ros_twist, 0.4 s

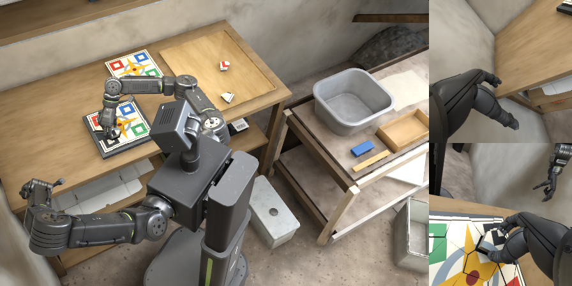R 518 -136 56, 0 0 -100, -26 97 0, 42, tips 13 12 104, 20 68 105, 5 65 105, -9 36 47, -18 35 43. L 519 270 110, 0 -1 -100, -98 18 0, 79, tips 13 7 104, 20 -85 106, 5 -85 105, -8 -34 55, -18 -33 50. Base. Camera -333 649 1492, 25 -54 -80, -87 -50 6

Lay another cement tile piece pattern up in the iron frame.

right_twist: {linear: {x: 0.000, y: 0.002, z: -0.001}, angular: {x: 0.00, y: 0.01, z: 0.02}}
right_gripper: {position: 0.027}
right_thumb: {thumb_x: 0.000, thumb_y: 0.000, thumb_z: 0.000}
right_index: {index_x: 0.000, index_y: 0.000, index_z: 0.000}
right_middle: {middle_x: 0.000, middle_y: 0.000, middle_z: 0.000}
right_ring: {ring_x: 0.000, ring_y: 0.000, ring_z: 0.000}
right_little: {little_x: 0.000, little_y: 0.000, little_z: 0.000}
left_twist: {linear: {x: 0.000, y: 0.000, z: 0.000}, angular: {x: 0.00, y: 0.00, z: 0.00}}
left_gripper: {position: 0.079}
left_thumb: {thumb_x: 0.000, thumb_y: 0.000, thumb_z: 0.000}
left_index: {index_x: 0.000, index_y: 0.000, index_z: 0.000}
left_middle: {middle_x: 0.000, middle_y: 0.000, middle_z: 0.000}
left_ring: {ring_x: 0.000, ring_y: 0.000, ring_z: 0.000}
left_little: {little_x: 0.000, little_y: 0.000, little_z: 0.000}
cmd_vel: {linear: {x: 0.000, y: 0.000}, angular: {z: 0.000}}
